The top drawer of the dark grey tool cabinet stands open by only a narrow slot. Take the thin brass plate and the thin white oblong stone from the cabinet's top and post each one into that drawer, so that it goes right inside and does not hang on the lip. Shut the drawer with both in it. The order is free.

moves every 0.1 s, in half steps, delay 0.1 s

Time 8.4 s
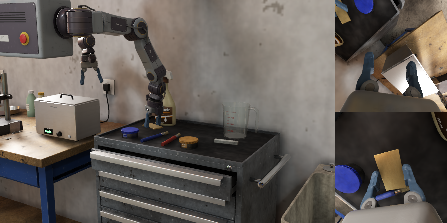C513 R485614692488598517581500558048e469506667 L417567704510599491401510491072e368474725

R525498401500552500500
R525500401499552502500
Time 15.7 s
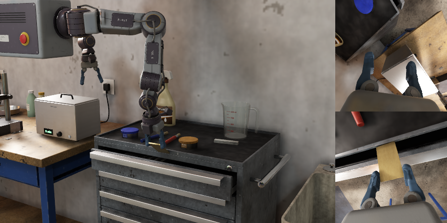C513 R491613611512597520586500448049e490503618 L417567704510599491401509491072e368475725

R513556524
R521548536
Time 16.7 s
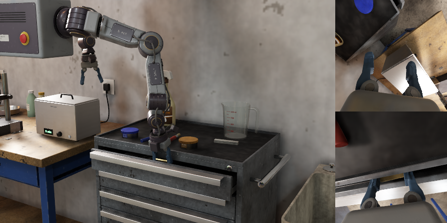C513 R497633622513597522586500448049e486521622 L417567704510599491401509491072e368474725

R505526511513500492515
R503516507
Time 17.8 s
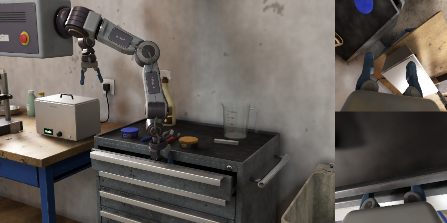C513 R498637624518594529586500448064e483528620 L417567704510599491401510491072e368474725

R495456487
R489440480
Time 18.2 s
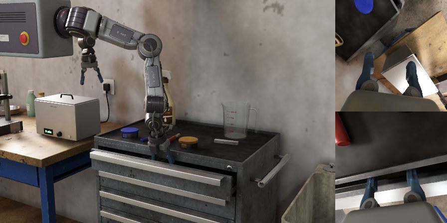C513 R497630621518594529586500448064e486522618 L417567704510599491401510491072e368474725

R482402473e519408479
R480398472
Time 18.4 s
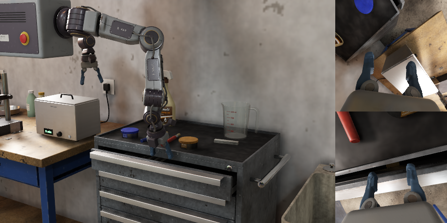C513 R496623619518594529586499449064e488515616 L417567704510599491401510491072e368474725

R482400473
R486416478
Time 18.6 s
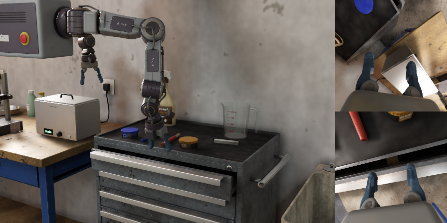C513 R495615617518594529586499449064e489508615 L417567704510599491401510491072e368474725

R490436483
R494462491
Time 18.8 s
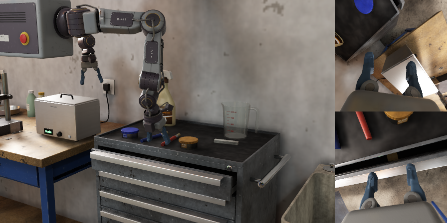C513 R493608615518594529586500448064e490501615 L417567704510599491401510491072e368474725

hold
hold
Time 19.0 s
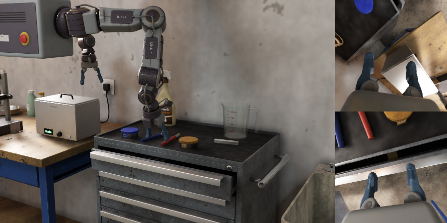C513 R493605614518594529586500448064e490498616 L417567704510599491401510491072e368474725

hold
hold
B500499500
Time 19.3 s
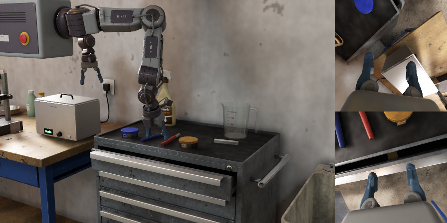C513 R493605614518594529586500448064e490498616 L417567704510599491401510491072e368474725

B501495499
B503487496
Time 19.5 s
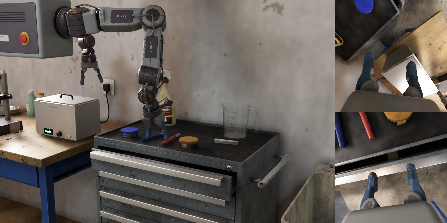C513 R493605614518594529586500448064e490498616 L417567704510599491401509491072e368474725

B505477493
B506467490
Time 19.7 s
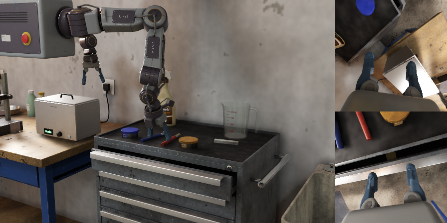C513 R496605613518594529585500448064e492498615 L420567703510599491401509492072e371474724

B508458487
B509451484
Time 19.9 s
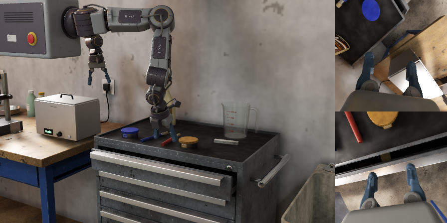C513 R502605608518594529584500447064e497498611 L428567700510599491401510493072e378474722

B511444483
B511439481
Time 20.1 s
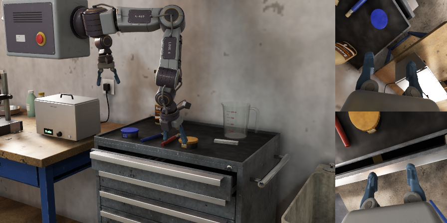C513 R512605601519594529583500444064e506498605 L440567694510599491401510496072e389474718

B512434480
B513431478
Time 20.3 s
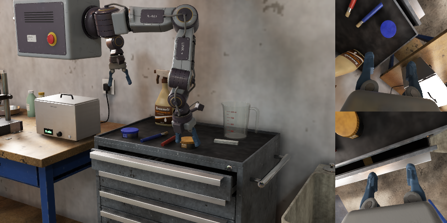C513 R523605592520594528582500442064e517498597 L454567688510599490400510498072e403474713

B513429478
B513429478
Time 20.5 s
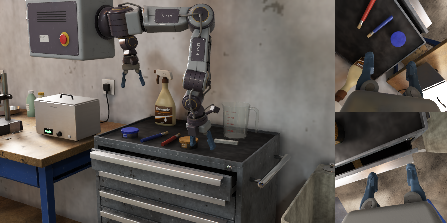C513 R535605582521594527580500440064e529498587 L469567680509599490400510502072e419474707

B513430478
B513432479
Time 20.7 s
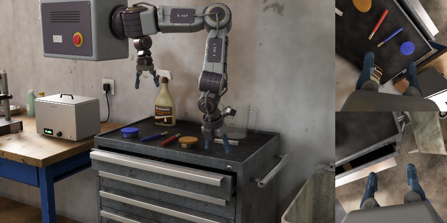C513 R547605572522594527578500437064e542498576 L484567671509599490401509505072e435474700

B512436480
B511441482
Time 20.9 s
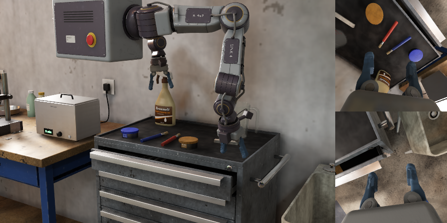C513 R559605561523594526576500435064e553498566 L499567663509599490401510508072e451474693

B510448484
B509455486
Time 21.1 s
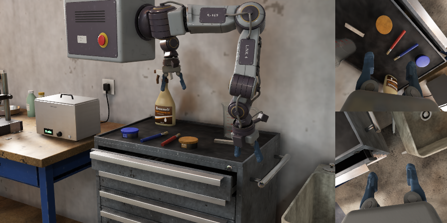C513 R568605552523594525574500433064e563498556 L511567655508599489401509510072e464474686

B507463488
B505471491
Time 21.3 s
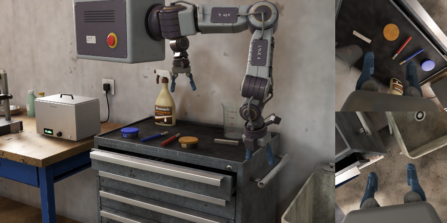C513 R575605545524594525573500431064e571498549 L520567649508599489401509512072e475474680

B504480494
B502490497
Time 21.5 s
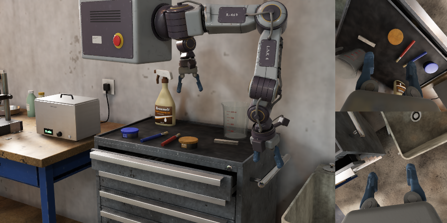C513 R579605540524594525572500431064e575498544 L525567645508599489401509513072e481474677

hold
hold
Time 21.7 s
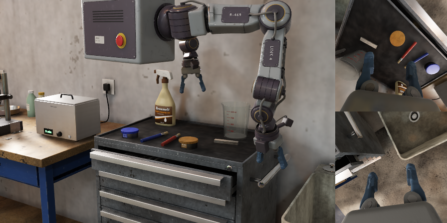C513 R580605539524594525572500430064e578498542 L527567644508599489401510514072e484474675

hold
hold
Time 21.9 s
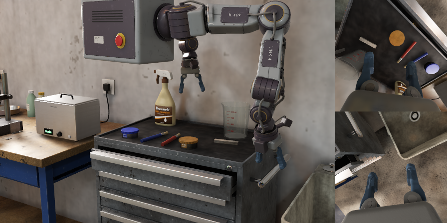C513 R580605540524594525572500430064e577498542 L526567644508599489401509514072e484474675

hold
L502506501497496498500
L505512503492490497493
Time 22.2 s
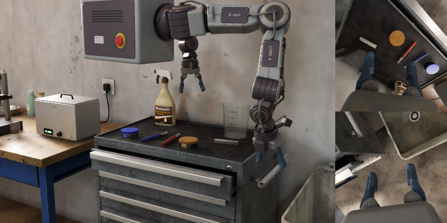C513 R580605539524594525572500430064e577498542 L526567644508599489401510514072e484474675

L509522504486480495500
L514530507481472492488
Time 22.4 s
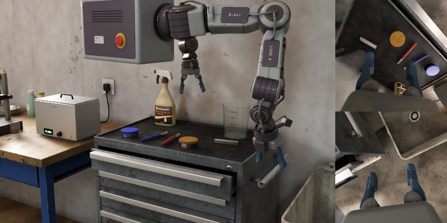C513 R580605539524594525572500430064e577498542 L527568644509599487401511511072e484475676

L517538507476464489500
L519542511473460486488
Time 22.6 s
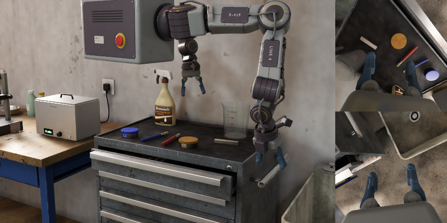C513 R580605539524594525572500430064e577498542 L528571645512598483401513502063e483478678

L520544509471458485500
L522544510470458487493
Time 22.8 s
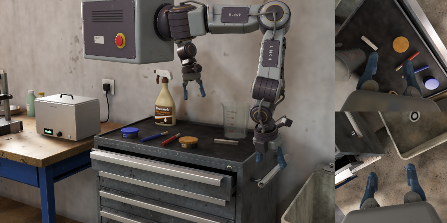C513 R580605539524594525572500430064e577498542 L530574646518596477402516491055e481482682

L520546509470458487500
L521546512470458487495
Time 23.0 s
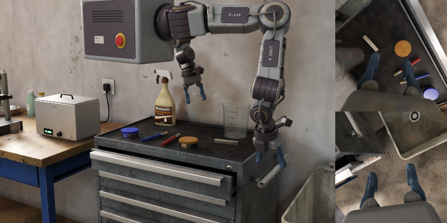C513 R580605539524594525572500430064e577498542 L531578646524593472404518478049e479487685

L521546512471458485500
L521546512471458485500
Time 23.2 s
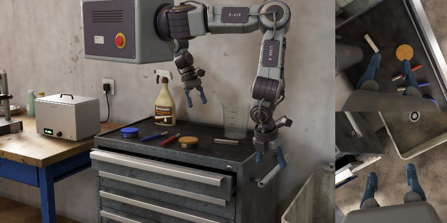C513 R580605539524594525572500430064e577498542 L533581647530590468408519466045e477492688

L523548513471458485500
L523548513470458487500
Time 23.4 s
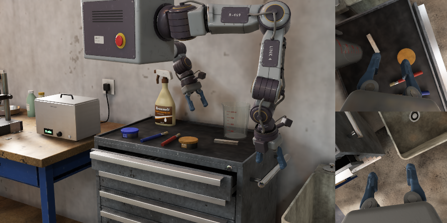C513 R580605539524594525572500430064e577498542 L535585648537586465413519455045e475497691

L523550516470458487500
L523552516471458485500
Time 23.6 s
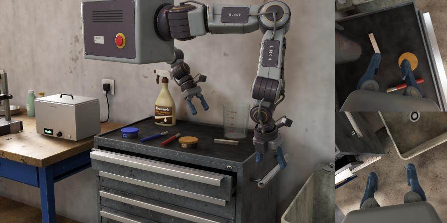C513 R580605539524594525572500430064e577498542 L536589649544582463419518444045e472503692

L523552516471456485500
L523552516471456485500
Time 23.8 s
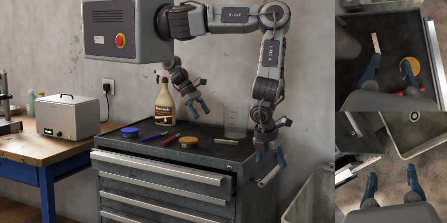C513 R580605539524594525572500430064e577498542 L538593650551577462426515434045e470509693

L525552517471456485500
L526554518471458485500
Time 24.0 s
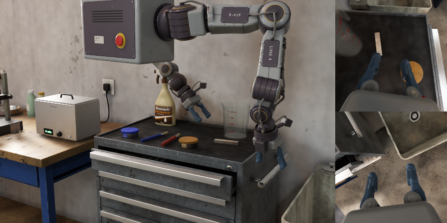C513 R580605539524594525572500430064e577498542 L540597651558572462435512425045e468515693

L533556523471460485500
L537556528475462487500
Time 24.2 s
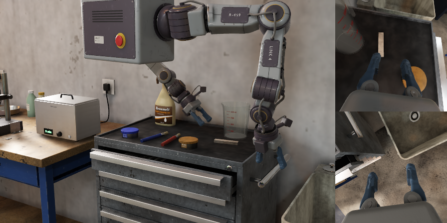C513 R580605539524594525572500430064e577498542 L542601652564567464445508417045e466522692

L538548526478468490500
L532538524484476491500
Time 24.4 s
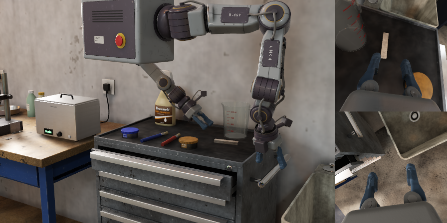C513 R580605539524594525572500430064e577498542 L545605655570563466453504412045e465528690

L521522515
hold
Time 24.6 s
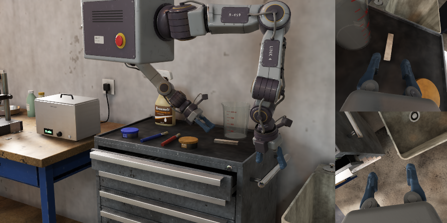C513 R580605539524594525572500430064e577498542 L548608656573560467459500409045e465532687

hold
hold
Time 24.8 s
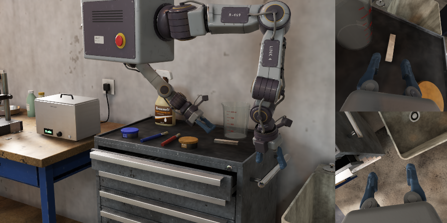C513 R580605539524594525572500430064e577498542 L549609657574559468460500408045e465534685

L502500501
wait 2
L507506497500500500496
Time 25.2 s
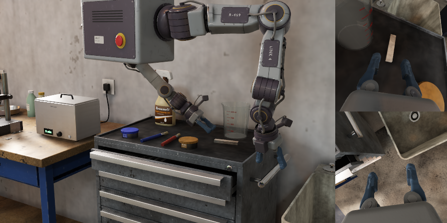C513 R580605539524594525572500430064e577498542 L549609657574559468461500408045e465534685

L512514494500500500491
L522526489
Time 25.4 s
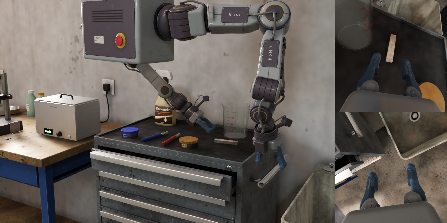C513 R580605539524594525572500430064e577498542 L549610657574559468461500408045e465534685

L530536484500498500489
L529542486
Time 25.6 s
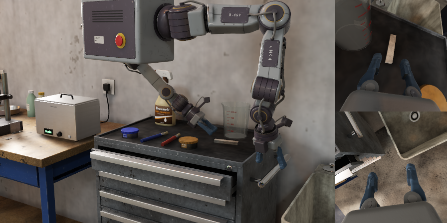C513 R580605539524594525572500430064e577498542 L551612656574559468461500408038e467536683

L522542489
L512534494
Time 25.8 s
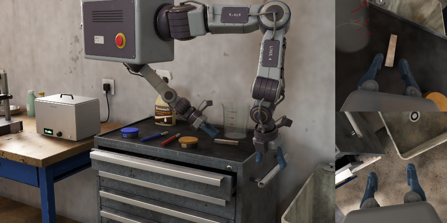C513 R580605539524594525572500430064e577498542 L553615655575559468461500408034e469538679

L507524497
L503514499
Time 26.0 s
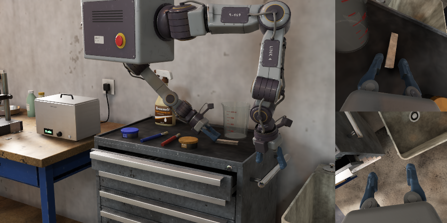C513 R580605539524594525572500430064e577498542 L554618654575559468461500408034e471541675

hold
hold
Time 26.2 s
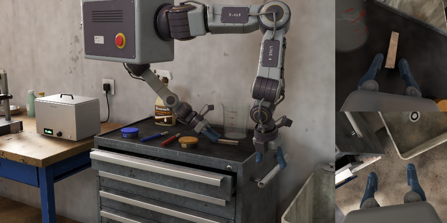C513 R580605539524594525572500430064e577498542 L555619654575559469461500408034e471542673

L500500500500500500466
hold
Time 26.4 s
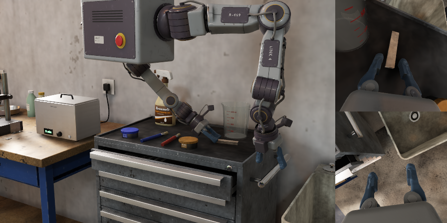C513 R580605539524594525572500430064e577498542 L555619654575559469461500408034e471542673

hold
hold
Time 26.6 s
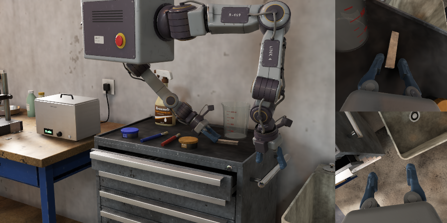C513 R580605539524594525572500430064e577498542 L554619654575559469461500408028e471542673

hold
hold
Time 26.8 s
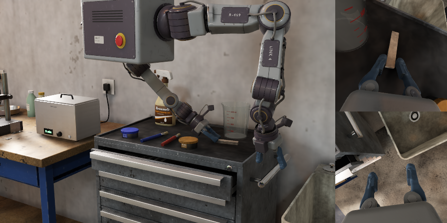C513 R580605539524594525572500430064e577498542 L555619654575559469461500408019e471542673

hold
hold
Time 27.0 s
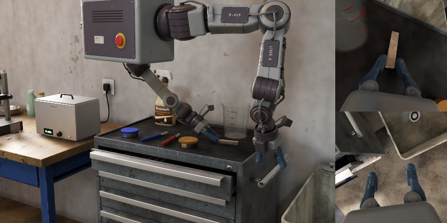C513 R580605539524594525572500430064e577498542 L555619654575559469461500408019e471542673

hold
hold
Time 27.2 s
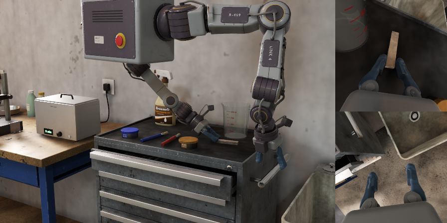C513 R580605539524594525572500430064e577498542 L555619654575559469461500408019e471542673

L500494500
L498484496499498502500
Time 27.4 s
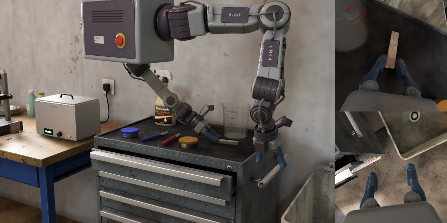C513 R580605539524594525572500430064e577498542 L554619654575559469461500408019e471542673

L491464492498490506500
L482446480498482511500
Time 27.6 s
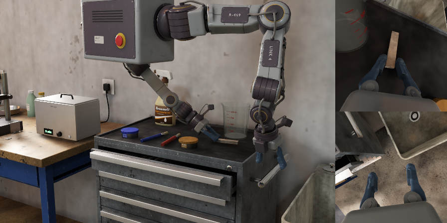C513 R580605539524594525572500430064e577498542 L554618654575559469462500408019e471542673

L468434468494470515500
L457436453494464520500
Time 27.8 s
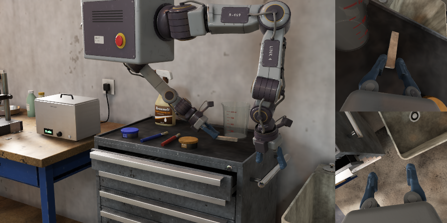C513 R580605539524594525572500430064e577498542 L553614653574561473467498406019e470539678

L443450439492458522500
L433470427491456523500
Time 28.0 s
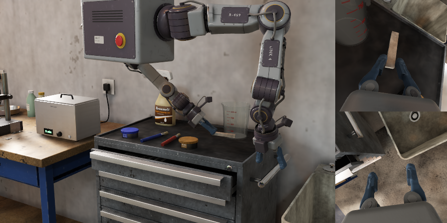C513 R580605539524594525572500430064e577498542 L549609649573565479477495403019e467536683

L426486420491454523500
L423496415491454523500
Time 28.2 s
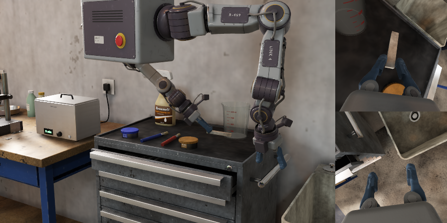C513 R580605539524594525572500430064e577498542 L544606644571569487490491401019e465535685

L421498414493454524500
L419498413492454526500
